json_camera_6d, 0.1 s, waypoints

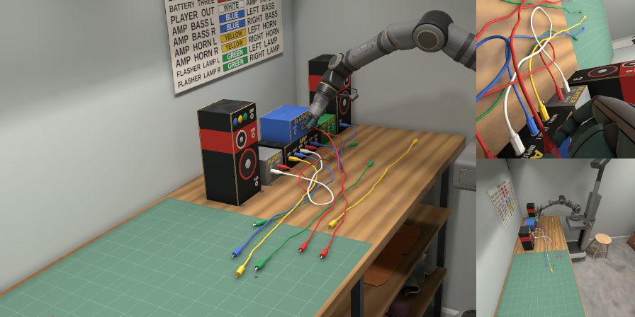R 220 -88 1770, -26 75 61, -52 42 -74, 3, tips 14 26 90, 15 47 92, 6 38 54. Base. Camera 664, -7 -93 -35
{"arm": {"position": [0.220, -0.088, 1.770], "rotation": [0.812, 0.510, -0.285, -0.523, 0.417, -0.743], "gripper": 0.003, "thumb": [0.014, 0.026, 0.090], "index": [0.015, 0.047, 0.092], "middle": [0.006, 0.038, 0.054]}, "base": [0.000, 0.000, 0.000]}

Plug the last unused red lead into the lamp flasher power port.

{"arm": {"position": [0.215, -0.090, 1.773], "rotation": [0.808, 0.519, -0.278, -0.524, 0.417, -0.743], "gripper": 0.000, "thumb": [0.015, 0.030, 0.089], "index": [0.016, 0.043, 0.089], "middle": [0.006, 0.038, 0.054]}, "base": [0.000, -0.001, 0.000]}
